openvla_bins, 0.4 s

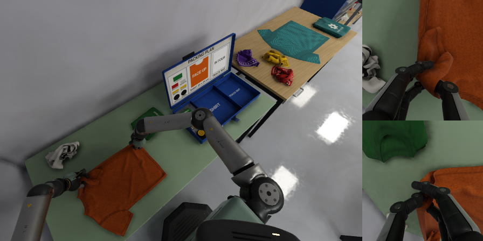R -290 149 1042, -36 39 85, 59 80 -12, 0, tips 0 2 142, 23 -12 140, 0 18 150, -23 -6 142. L -553 326 919, -3 15 99, 61 79 -10, 0, tips 0 0 141, 23 12 140, 0 -12 151, -23 12 140. Base. Camera 1053, 3 -52 -85

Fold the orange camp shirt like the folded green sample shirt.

125 129 135 129 130 126 0 128 128 128 128 128 128 128 128 128 128 128 128 125 129 135 127 127 129 0 128 128 128 128 128 128 128 128 128 128 128 128 128 128 128
